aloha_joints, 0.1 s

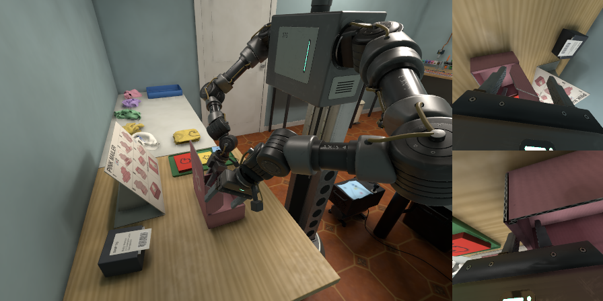R joints 49 12 -99 88 -42 -65 139, 468 -44 39, 51 2 -86, -1 100 2, 30. L joints 62 56 -90 116 -38 -31 27, 500 247 198, 44 -33 -83, 86 -11 50, 84. Torso joints 903. Base. Camera 645 684 667, -29 -80 -53, -94 35 0
[1.080, 0.974, -1.577, 2.029, -0.655, -0.544, 0.478, 0.77, 0.856, 0.212, -1.736, 1.529, -0.728, -1.142, 2.432, 0.28, 0.903, 0.000, 0.000, 0.000]

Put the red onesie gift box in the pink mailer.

[1.072, 0.997, -1.579, 2.045, -0.662, -0.529, 0.489, 0.77, 0.839, 0.281, -1.510, 1.615, -1.017, -0.959, 2.526, 0.28, 0.904, 0.000, 0.000, 0.000]
